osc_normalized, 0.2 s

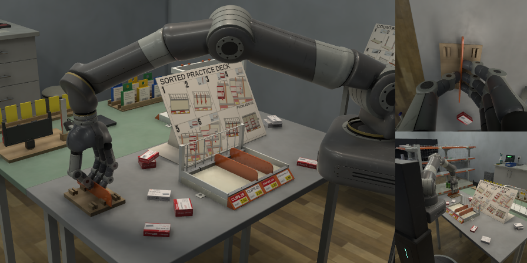R 735 230 61, -2 -6 -100, -38 -92 6, 0, tips 0 -12 175, 30 9 177, 0 9 178, -30 9 177. Base. Camera 20 1178 680, 37 -85 -37, -91 -41 3

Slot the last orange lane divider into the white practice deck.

[-0.002, -0.001, 0.096, 0.000, 0.000, 0.000, 1.00, 0.000, 0.000, 0.000, 0.000, 0.000, 0.000, 0.000, 0.000, 0.000, 0.000, 0.000, 0.000, 0.000, 0.000, 0.000]
